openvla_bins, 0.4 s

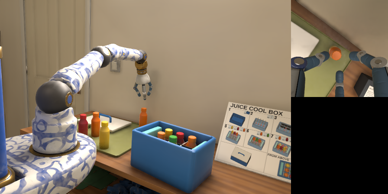R -8 -11 1395, 8 87 48, 90 14 -41, 47, tips 0 -32 147, 27 16 146, -27 16 147. Base. Camera 493, 6 -98 -20

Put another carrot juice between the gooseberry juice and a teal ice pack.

126 163 134 128 128 128 84 128 128 128 128 128 128 128 128 128 128 128 128
